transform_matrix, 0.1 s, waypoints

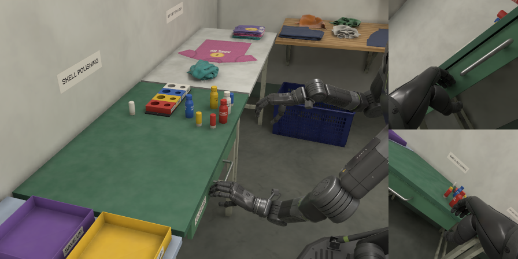R 461 -202 833, 44 4 -90, 89 8 44, 50, tips 15 14 125, 21 79 125, 4 79 125, -12 80 122, -28 82 110. L 568 154 682, 87 -6 -48, -48 3 -87, 50, tips 15 -14 124, 21 -78 126, 4 -79 125, -12 -80 121, -28 -82 109. Base. Camera 328 1164 1553, 27 -83 -50, -95 -30 -1
right matrix: -0.091 0.894 0.439 0.461 0.996 0.083 0.039 -0.202 -0.002 0.441 -0.898 0.833; gripper: 0.050; thumb: 0.015 0.014 0.125; index: 0.021 0.079 0.125; middle: 0.004 0.079 0.125; ring: -0.012 0.080 0.122; little: -0.028 0.082 0.110
left matrix: -0.061 -0.484 0.873 0.568 -0.998 0.027 -0.055 0.154 0.003 -0.875 -0.485 0.682; gripper: 0.050; thumb: 0.015 -0.014 0.124; index: 0.021 -0.078 0.126; middle: 0.004 -0.079 0.125; ring: -0.012 -0.080 0.121; little: -0.028 -0.082 0.109
base: 0.000 0.000 0.000

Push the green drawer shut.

right matrix: -0.091 0.901 0.424 0.471 0.996 0.082 0.040 -0.199 0.001 0.426 -0.905 0.848; gripper: 0.039; thumb: 0.015 0.020 0.124; index: 0.021 0.076 0.125; middle: 0.004 0.077 0.125; ring: -0.012 0.077 0.122; little: -0.028 0.079 0.110
left matrix: -0.059 -0.495 0.867 0.562 -0.998 0.024 -0.054 0.157 0.006 -0.868 -0.496 0.687; gripper: 0.058; thumb: 0.015 -0.013 0.124; index: 0.022 -0.089 0.125; middle: 0.004 -0.087 0.127; ring: -0.012 -0.081 0.121; little: -0.027 -0.082 0.109
